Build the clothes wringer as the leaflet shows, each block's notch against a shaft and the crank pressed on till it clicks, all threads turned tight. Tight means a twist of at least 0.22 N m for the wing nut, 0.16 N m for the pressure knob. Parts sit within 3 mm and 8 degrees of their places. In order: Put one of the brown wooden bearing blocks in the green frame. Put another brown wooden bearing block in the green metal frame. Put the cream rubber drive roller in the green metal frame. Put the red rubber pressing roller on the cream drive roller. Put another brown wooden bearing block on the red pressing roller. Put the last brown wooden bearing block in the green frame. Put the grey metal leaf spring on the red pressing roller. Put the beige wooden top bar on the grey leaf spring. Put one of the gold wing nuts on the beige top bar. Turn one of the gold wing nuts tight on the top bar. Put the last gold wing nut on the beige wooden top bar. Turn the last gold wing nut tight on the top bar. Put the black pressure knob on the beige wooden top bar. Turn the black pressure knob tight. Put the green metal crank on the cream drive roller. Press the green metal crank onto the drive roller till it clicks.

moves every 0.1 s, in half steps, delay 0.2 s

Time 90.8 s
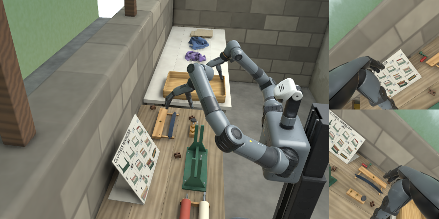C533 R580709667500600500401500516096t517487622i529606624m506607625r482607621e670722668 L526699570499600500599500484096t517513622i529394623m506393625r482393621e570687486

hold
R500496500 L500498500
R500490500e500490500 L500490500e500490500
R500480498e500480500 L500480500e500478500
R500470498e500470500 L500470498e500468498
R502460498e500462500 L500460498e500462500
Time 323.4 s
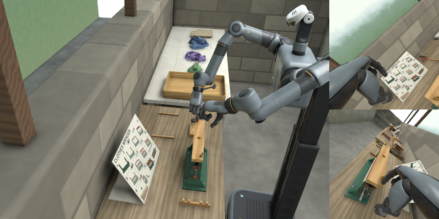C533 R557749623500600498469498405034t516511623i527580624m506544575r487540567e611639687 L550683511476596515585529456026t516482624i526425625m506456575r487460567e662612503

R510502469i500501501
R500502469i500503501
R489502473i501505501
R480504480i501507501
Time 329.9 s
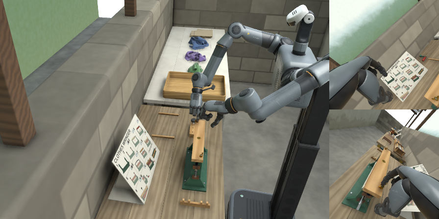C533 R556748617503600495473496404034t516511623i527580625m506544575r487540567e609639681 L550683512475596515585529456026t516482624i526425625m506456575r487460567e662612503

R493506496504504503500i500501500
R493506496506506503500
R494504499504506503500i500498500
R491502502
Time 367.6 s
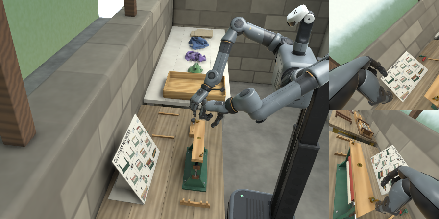C533 R555737610497600495420495440025t517517624i526575625m506544575r487540567e612634687 L550683511475596515585529456026t516482624i526425625m506456575r487460567e662612504

R504504509500486500500
R507508516500480500500
R507510518500476498500
R507510518500474498500
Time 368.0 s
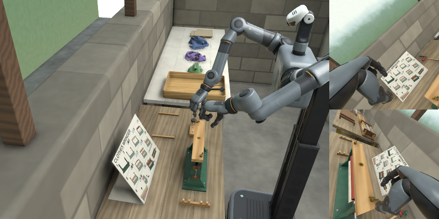C533 R555738611497600495423495436025t517517624i526575625m506544575r487540567e612635688 L550683511475596515585529456026t516482624i526425625m506456575r487460567e662612504

R507510518500474500500
R507510516500474500500
R507510518500474498500
R509510518500474498500
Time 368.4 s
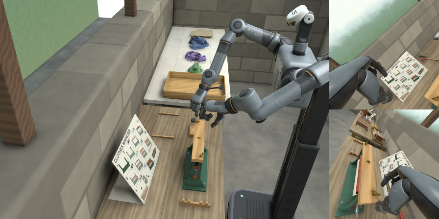C533 R557740614498600495437495423025t517517624i526575625m506544575r487540567e613639693 L550683511475596515585529456026t516482624i526425625m506456575r487460567e662612504

R509510516500476500500
R507510516500474500500
R507510516500474498500
R506508513500480498500
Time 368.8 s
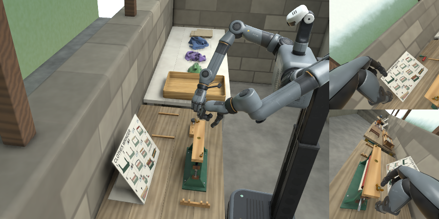C533 R559742618500600495453495412025t517517624i526575625m506544575r487540567e614642696 L550683511475596515585529456026t516482624i526425625m506456575r487460567e662612504

R504504509500486500500
R501502504
hold
hold
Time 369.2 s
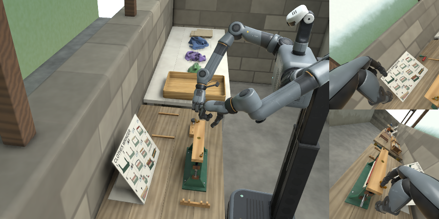C533 R560744621501600495467495406025t517517624i526575625m506544575r487540567e614644697 L550683511475596515585529456026t516482624i526425625m506456575r487460567e662612504

hold
hold
R500508498500496498500
R499518496500492498500
R497526495500490500500
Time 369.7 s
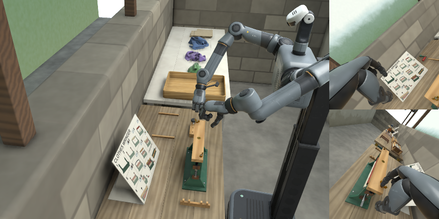C533 R560744621501600495468496405025t517517624i526575625m506544575r487540567e614644697 L550683511475596515585529456026t516482624i526425625m506456575r487460567e662612504

R495526493500490500500
R496518489500492500500
R499506485500492500500
R498500487500492502500
